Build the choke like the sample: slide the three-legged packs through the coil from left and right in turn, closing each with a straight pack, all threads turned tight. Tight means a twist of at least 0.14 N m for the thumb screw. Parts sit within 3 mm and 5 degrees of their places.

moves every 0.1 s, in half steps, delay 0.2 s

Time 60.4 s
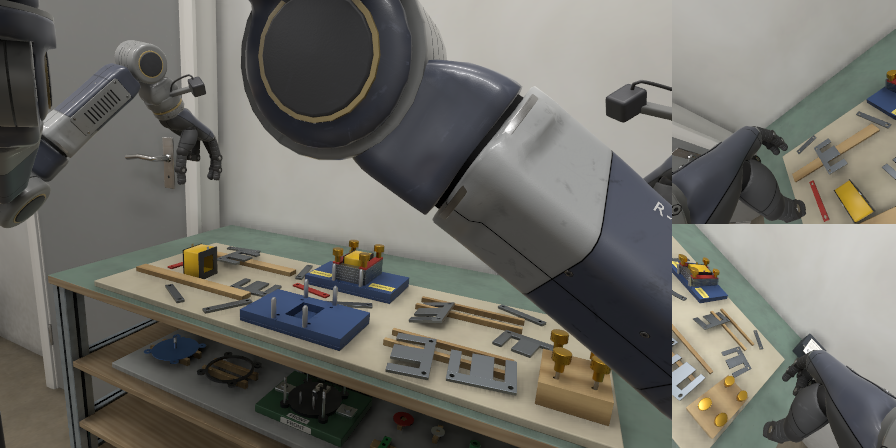C513 R590536373499600500519500598041t515507625i516582626m506544573r490540565l479539559e558533294 L429533473500600500456500410073t515497625i524409626m506407625r490460565l479461559e370534418

R486540593502458499500 L513556457499498498500e513546448
R486538593502458499500 L507538471
R486538593501458497500 L505522484
R484540594501458497500 L501508493
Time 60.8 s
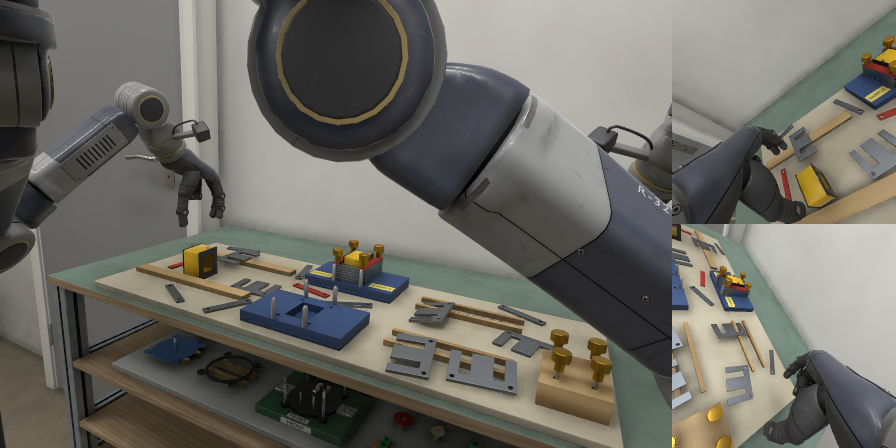C513 R587546394499600500485500599045t515506625i515588625m506544574r490540566l479539560e564531309 L433550461500600500458500409076t515499624i524408625m506407625r490460566l479461560e372548404

R484538590502460499500
R488530575502466499500 L497500499
R492522557502474499500
R495514537502482499500
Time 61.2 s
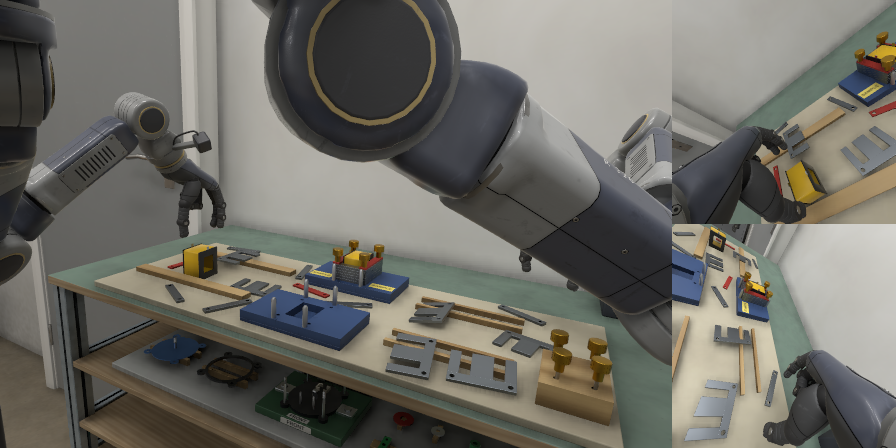C513 R584555415500600500454500589046t515505624i515589625m506544574r490540566l479539560e566526328 L434553459500600500458500409076t515499624i524408625m506407625r490460566l479461560e373550400

R496508518500490500500
R497502506
Re503494501
hold
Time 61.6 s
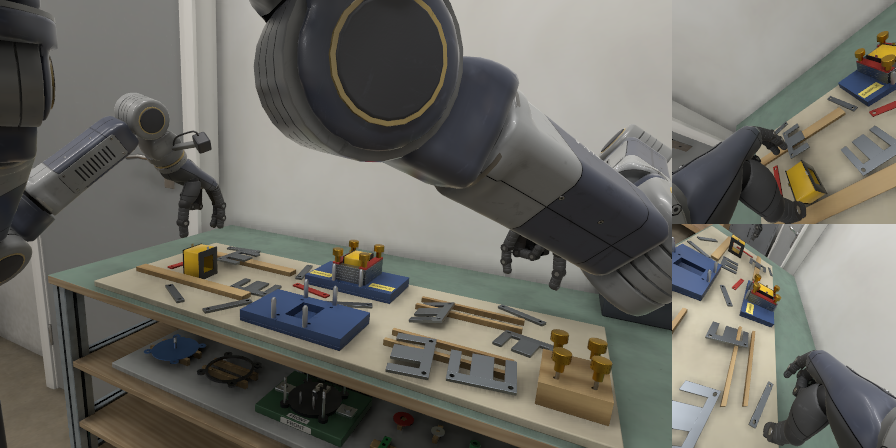C513 R583559425500600500441500581046t515505624i515589625m506544574r490540566l479539560e566522340 L434553459500600500458500409076t515499624i524408625m506407625r490460566l479461560e373550400

R501498497
hold
hold
R498498496
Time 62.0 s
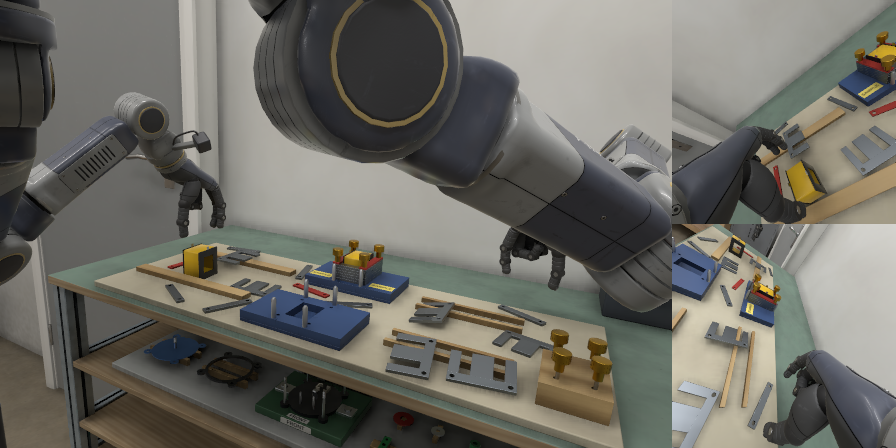C513 R583559425500600500442500581046t515505624i515589625m506544574r490540566l479539560e566522339 L434553459500600500458500409076t515499624i524408625m506407625r490460566l479461560e373550401

L498498496
hold
R499498498
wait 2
L499504498
L502510499
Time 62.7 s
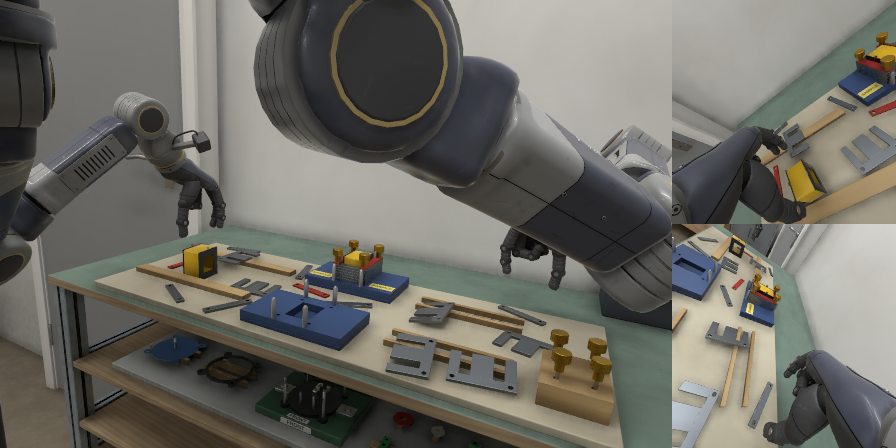C513 R583559425500600500442500581046t515505624i515589625m506544574r490540566l479539560e566522339 L434553459500600500458500409076t515499624i524408625m506407625r490460566l479461560e373550401

L505524497
L508538498501498502500
L508544498
L505546497500500500500
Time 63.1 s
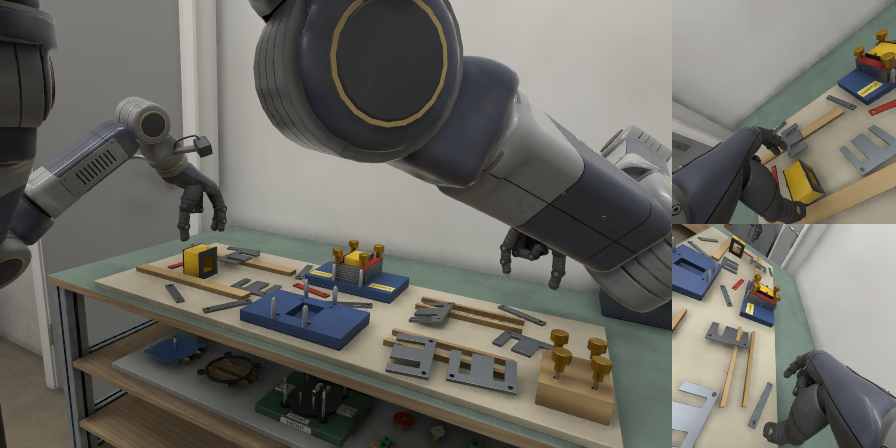C513 R583559425500600500442500581046t515505624i515589625m506544574r490540566l479539560e566522339 L435556459500600500458500409076t515499624i524408625m506407625r490460566l479461560e374552398

L504538498
L501524497e502506483
L499510498
L497502499
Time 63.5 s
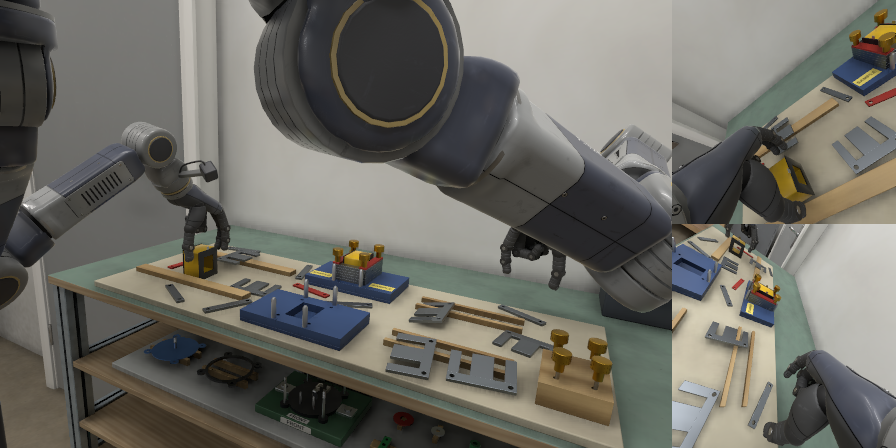C513 R583559425500600500442500581046t515505624i515589625m506544574r490540566l479539560e566522339 L436565459500600500458500409076t515499624i524408625m506407625r490460566l479461560e377557391

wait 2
Lt500498500i500502500m500502500
Lt500495500i500505500m500505500
Lt500495500i500505500
Lt500495500i500505500m501505500
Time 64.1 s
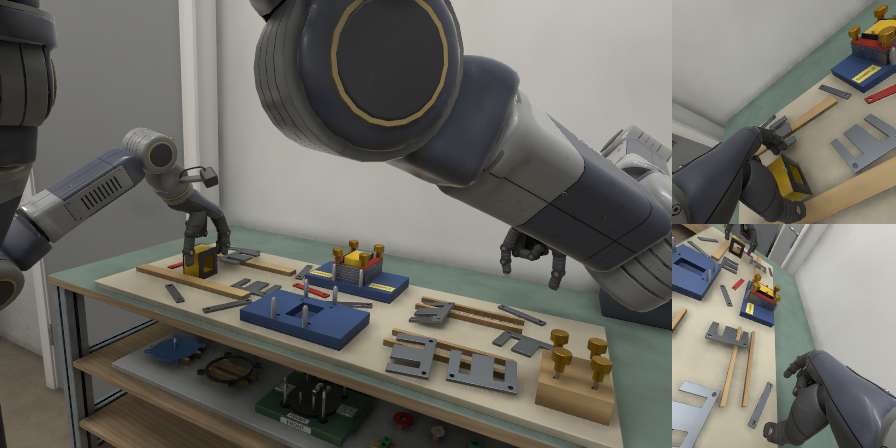C513 R583559425500600500442500581046t515505624i515589625m506544574r490540566l479539560e566522339 L436567459500600500458500409076t515498624i524408625m506408625r490460566l479461560e377557390

Lt500495500i500505500m501505500
Lt500495500i500505500m500505500
Lt500495500i500505500m500505500
Lt499500500i500505500m500505500
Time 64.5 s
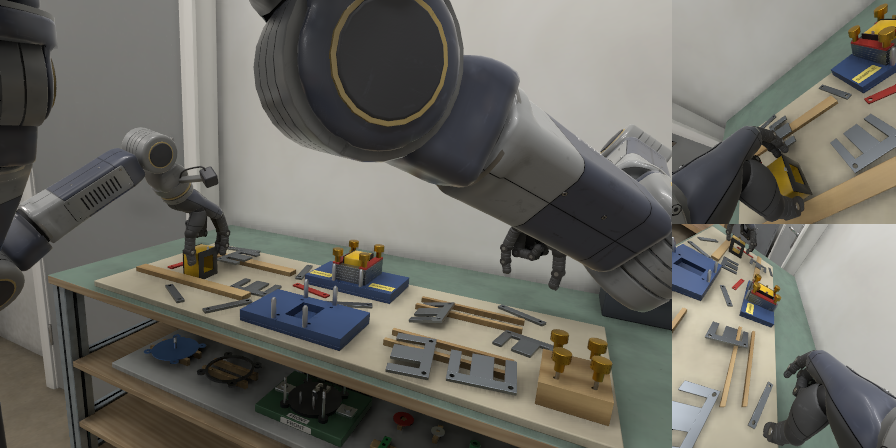C513 R583559425500600500442500581046t515505624i515589625m506544574r490540566l479539560e566522339 L436567459500600500458500409063t515492624i524415625m507414625r490460566l479461560e377557390

Lt500501500i500505500m500505500
Li500505500m500505500
Li500505500m500505500
Li499500500m500505500
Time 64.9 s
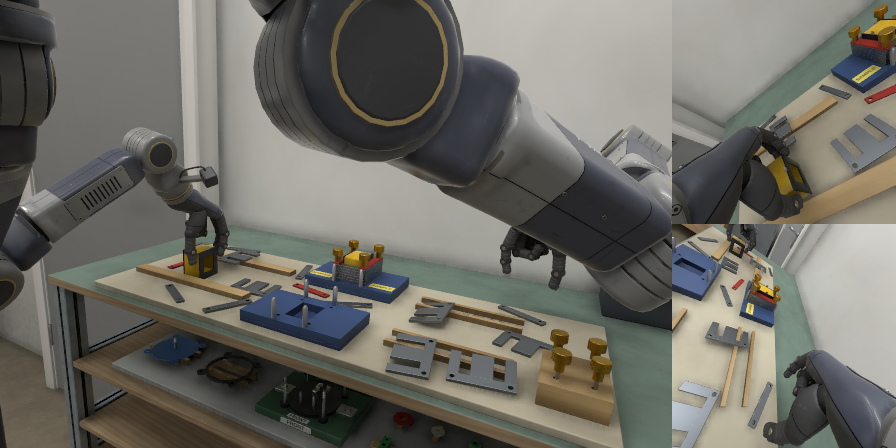C513 R583559425500600500442500581046t515505624i515589625m506544574r490540566l479539560e566522339 L436567459500600500458500409055t515490624i524421625m506421625r490460566l479461560e377557390

Lt500497500i500501500m500501500
Lt500488499i499505499m500503498r500500498l500500498
Lt501479498i499509499m500507498r500500497
Lt501477497i499511498m499510497l501500497
